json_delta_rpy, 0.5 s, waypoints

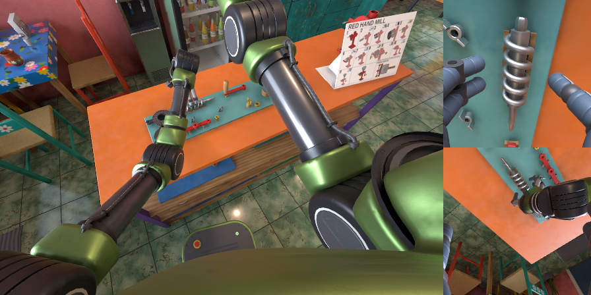R 771 -119 460, -10 11 -99, -94 32 13, 126, tips 0 -75 146, 12 74 147, -12 74 147. L 730 -10 81, 0 0 -100, 97 23 0, 62, tips 0 40 145, 12 -39 146, -12 -39 146. Base. Camera 101 -16 673, 49 -12 -87, -23 -97 0

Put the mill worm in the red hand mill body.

{"right": {"position": {"x": -1.1, "y": -0.1, "z": 0.6}, "rotation": {"roll": 0.4, "pitch": -0.2, "yaw": -0.5}}, "left": {"position": {"x": 1.7, "y": -0.3, "z": -36.6}, "grip": 0.36, "thumb": {"thumb_x": 0.0, "thumb_y": -8.8, "thumb_z": 0.0}, "index": {"index_x": 0.0, "index_y": 8.6, "index_z": 0.1}, "middle": {"middle_x": 0.0, "middle_y": 8.6, "middle_z": 0.1}}}
